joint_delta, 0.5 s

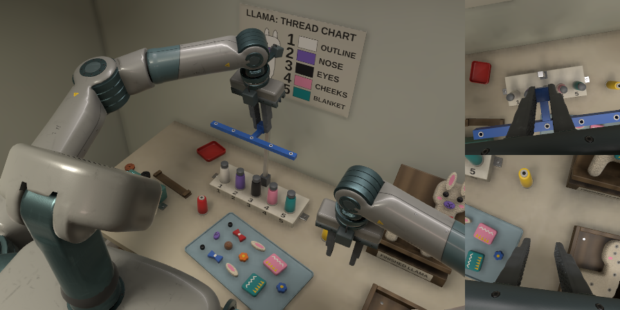R joints 78 63 -70 138 -97 99 83, 458 -306 147, 18 -3 -98, -17 -99 0, 43. L joints 103 9 -86 75 -91 89 52, 714 -42 275, 25 -7 -97, -26 -97 0, 21. Torso joints 681. Base. Camera -134 -248 921, 71 25 -65, 32 -95 -1

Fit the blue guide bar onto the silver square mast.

L491467493415489486453480 B500500500
